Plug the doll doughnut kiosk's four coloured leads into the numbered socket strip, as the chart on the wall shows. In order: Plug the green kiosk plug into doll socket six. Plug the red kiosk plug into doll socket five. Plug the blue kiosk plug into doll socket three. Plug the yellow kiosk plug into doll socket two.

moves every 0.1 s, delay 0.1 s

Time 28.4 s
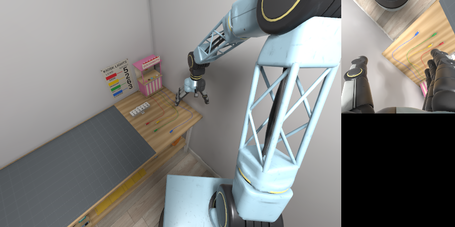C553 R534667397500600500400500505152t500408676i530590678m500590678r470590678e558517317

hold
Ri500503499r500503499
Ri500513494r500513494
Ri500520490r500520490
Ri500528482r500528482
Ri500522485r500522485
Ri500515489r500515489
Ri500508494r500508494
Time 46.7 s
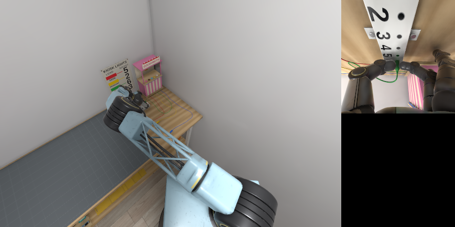C553 R448734448538583541431497572006t500483659i530594676m500512661r470595676e458614330

Rt500493499i500517491m500509499r500519490
Rt500496499i500517491r500520488
Ri500516490m500503500r500516489
Ri500514490r500507494
R500498499i500512491r500507494
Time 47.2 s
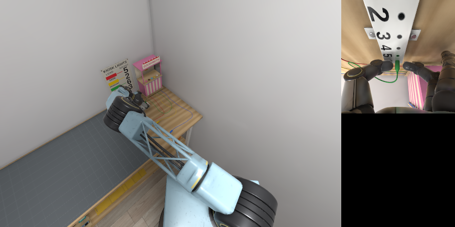C553 R448734448538583541431497572022t500476658i530612667m500521660r470613667e458614330

R498494497
R496488494499500501500i500503497
R494482490498501503500
R494478486496502507500i500502498
R494476480494502511500i500504496
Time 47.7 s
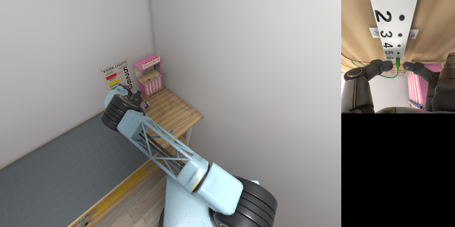C553 R447730446537584540431496572022t500476658i530622660m500522660r470615665e458609328

R497475476492502514500
R500477472491503516500
R504481470490503516500i500505496
R507486467490503516500
R509490466490503517500i500503497
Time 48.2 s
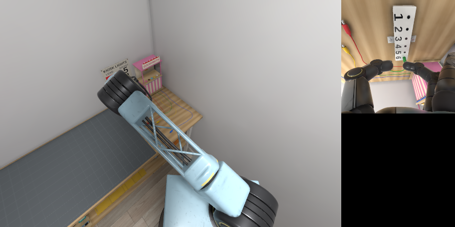C553 R445719433518595527436490576022t500476658i530622659m500522660r470615665e467582329

R512495466490503517500
R514500467490503516500
R515505467490503516500e550474524
R515510468490503517500e549483525
R515516471490503517500e549493529
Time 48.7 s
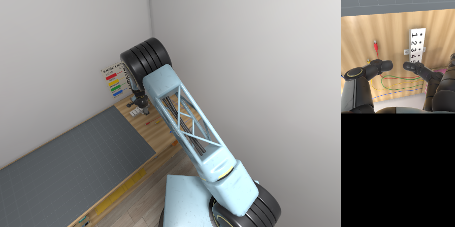C553 R451718415492599512443486581022t500476658i530625657m500521660r470615665e489562338

R515521475490502517500e550503533
R513525481490502517500e550513537
R510527485490503517500e549522538
R507526491490503517500e549528538
R504522495491503517500e550531536
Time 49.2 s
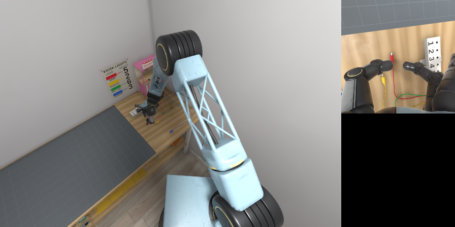C553 R457728403465594497451484586022t500476658i530625656m500521660r470615665e511563353

R503517499493502514500e544529529
R502512500494502510500
R501507500497501506500
hold
hold
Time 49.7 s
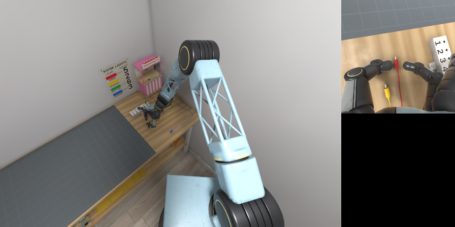C553 R457735401448584488456485589022t500476658i530625656m500521660r470615665e528575365

hold
hold
hold
R499500500
hold
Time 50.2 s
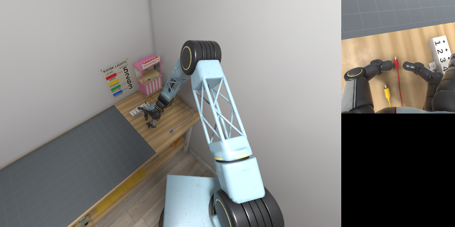C553 R457735402447584488457485589022t500476658i530625656m500521660r470615665e529575366

hold
hold
R500500500500501500500
R500502500500506500500
R500504500500510500500
R501505500500508500500
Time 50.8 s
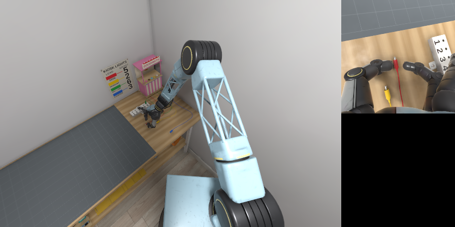C553 R457736402446584491461485591022t500476658i530625656m500521660r470615665e530575366

R500505500
R500506500
R500505500
R501504500
R500504500
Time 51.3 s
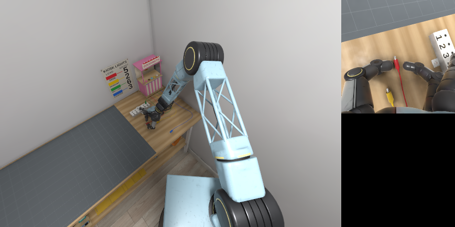C553 R457739402446584494466485593022t500476658i530625656m500521660r470615665e532577367

R500504500
R500503500
R500500500
Rt500500501
hold
hold
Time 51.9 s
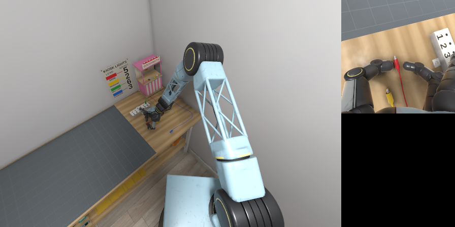C553 R457740402446584493466485593022t500476658i530625656m500521660r470615665e532578368

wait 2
Rt500502501m500497500r500510491
Rt500505500m500495500
Rm500495500
R500501500t500504500m500495500
Rt500503500m500495500
Rt500503500m500495500r500506495
